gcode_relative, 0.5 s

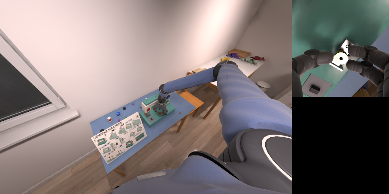R 691 -406 827, 2 -3 -100, -69 -72 0, 24, tips 0 -24 158, 15 22 160, -15 22 160. Base. Head -20 45. Camera 134 -37 1745, 66 -24 -71, -34 -94 0

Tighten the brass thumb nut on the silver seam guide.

G91 G1 X-1.4 Y1.8 Z-0.4 A0.1 B0.1 C-2.5 S16.2
M100 (thumb) 0.0 2.6 0.2
M100 (index) 0.0 -5.2 0.0
M100 (middle) 0.0 -3.9 0.9
